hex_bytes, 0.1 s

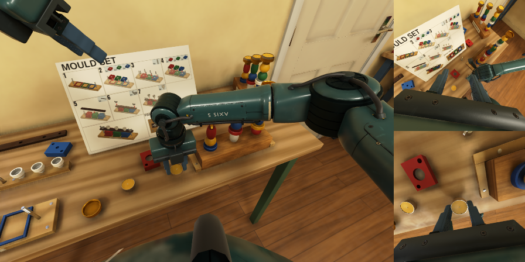R -60 451 309, 0 100 0, 95 0 31, 37. L -192 124 328, 32 81 48, 84 -1 -55, 51. Base. Camera 503, 0 70 72, 100 0 0

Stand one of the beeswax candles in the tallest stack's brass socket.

7FC87D6FB800800800AE580080080080080080089E800800800
